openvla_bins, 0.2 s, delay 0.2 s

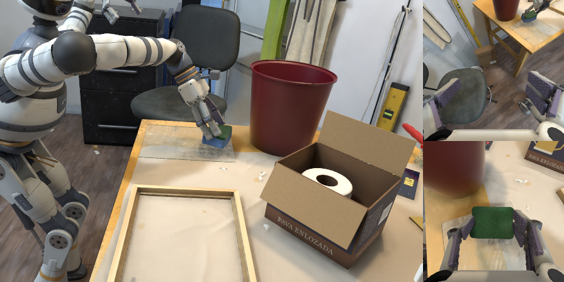R 13 -41 975, 50 84 23, -27 40 -87, 76. L -307 -456 1295, 57 81 12, -51 46 -73, 120. Camera 465, 9 -89 -44

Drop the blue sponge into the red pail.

128 123 125 128 126 123 160 128 128 128 128 128 128 255
